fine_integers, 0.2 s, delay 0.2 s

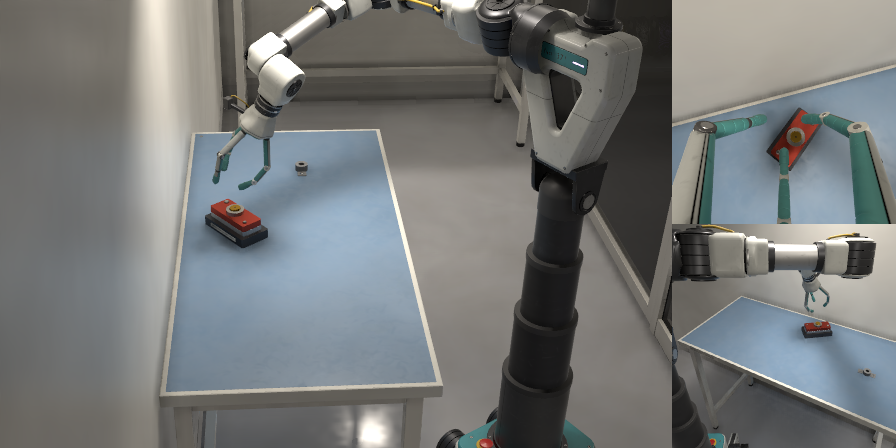R 475 -604 1010, 35 -31 -88, -92 -29 -26, 60, tips 0 -36 200, 32 19 200, -32 19 200. Base. Camera 1415 1201 2113, -49 -70 -52, -83 56 1
47527,-60427,100999,23808,-18512,7430,6050,0,-3636,19984,3165,1858,19961,-3185,1860,19960,0,0,0

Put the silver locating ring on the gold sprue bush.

47914,-60155,101793,23576,-18446,8317,6017,0,-3631,19988,3203,1833,19954,-3154,1853,19955,-8,-19,0
